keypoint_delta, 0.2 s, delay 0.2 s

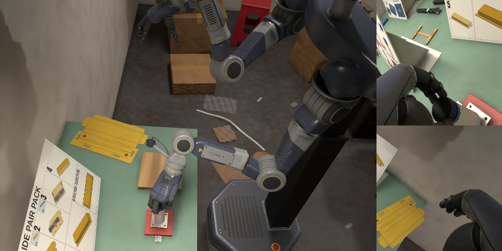R -52 654 956, 0 100 0, -100 0 -6, 96, tips 15 -12 123, 21 106 124, 4 106 125, -13 107 122, -28 104 102. L -25 1014 553, 0 100 0, 46 0 89, 30, tips 16 -24 124, 24 -69 125, 6 -69 124, -9 -40 61, -21 -40 55. Base. Camera 1173, 5 75 66, 100 -7 0

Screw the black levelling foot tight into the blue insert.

R500500500 L499501500511500466489500537t500487497i499508499m500506498r499499497l500499497
